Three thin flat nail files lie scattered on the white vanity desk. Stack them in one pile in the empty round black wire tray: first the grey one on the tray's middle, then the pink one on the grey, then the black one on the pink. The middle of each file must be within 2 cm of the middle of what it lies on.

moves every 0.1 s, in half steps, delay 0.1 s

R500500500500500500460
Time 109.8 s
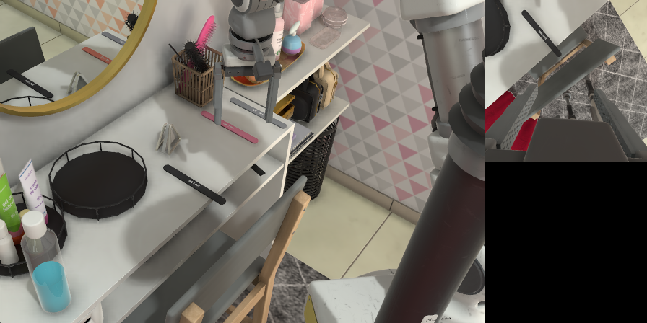C544 R512663445500600500599500515080e550550387

R502502508500498500460
R504508518501498502460
R510518540503494501472
R515528561505488502500
R520538586508480503500
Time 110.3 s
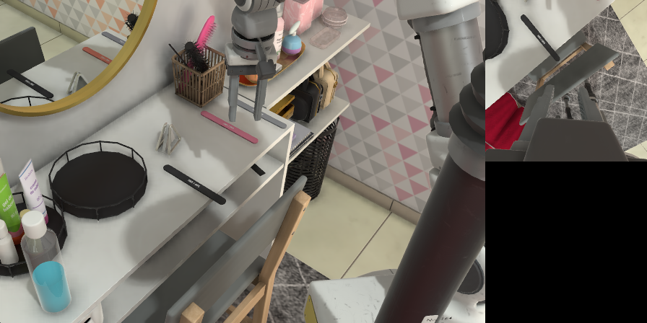C544 R514666452499600501598500519034e550553391

R522544600510474507500
R522546604511468508500
R524548608512466507500
R524546604514464507500
R522546600515464508500
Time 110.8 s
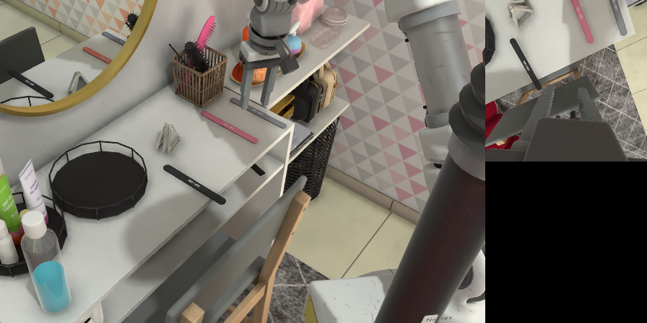C544 R520677477492599509590503544034e553564409

R523546602515464508500
R521550603513464509500
R521552603512464507500
R521556601512466507500
R521560596512468507500
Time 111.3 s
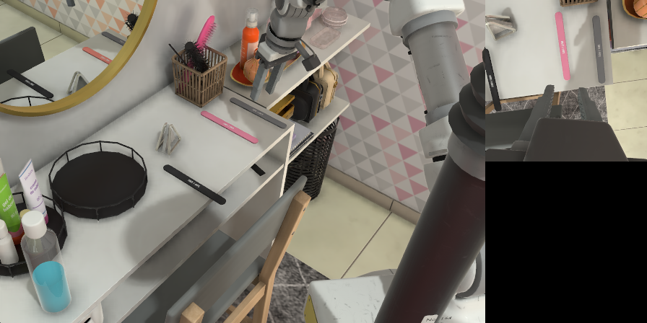C544 R525690502482597515572502569034e562580426

R519566593512472507500
R519570584510478507500
R514572568506486504500
R508564545
R505548524503498501500
